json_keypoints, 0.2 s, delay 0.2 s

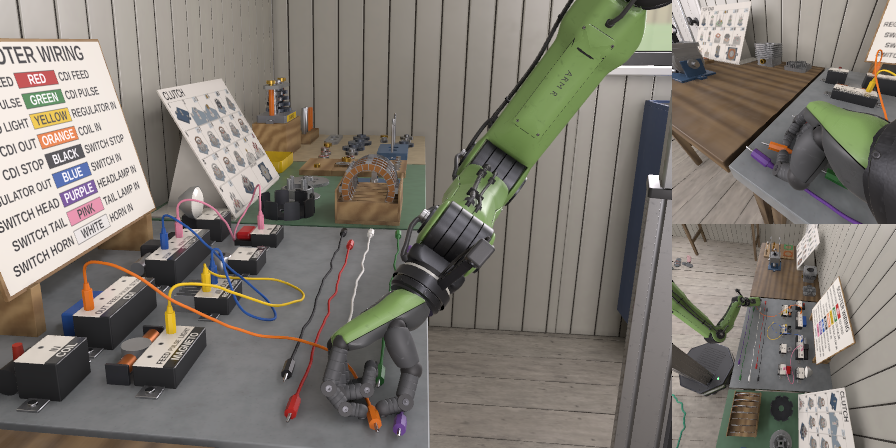R 492 -373 -4, 49 23 -84, 51 -86 6, 1, tips 19 34 105, 19 56 108, 6 44 71, -10 40 63. Base. Camera 999 -178 358, -87 -40 -28, -42 91 0
{"arm": {"points": [433.8, -400.5, 97.1, 487.2, -363.8, -4.4, 497.7, -381.4, -3.2], "thumb": [19.1, 34.3, 105.3], "index": [19.4, 56.0, 107.7], "middle": [6.0, 43.7, 70.5], "ring": [-10.1, 40.2, 62.5]}, "base": [0.0, 0.0, 0.000]}

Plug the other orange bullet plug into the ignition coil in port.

{"arm": {"points": [434.6, -401.3, 124.5, 489.0, -367.3, 22.6, 499.0, -384.5, 24.2], "thumb": [17.8, 40.6, 103.5], "index": [19.6, 49.0, 104.7], "middle": [6.1, 43.7, 66.4], "ring": [-10.1, 41.3, 57.5]}}
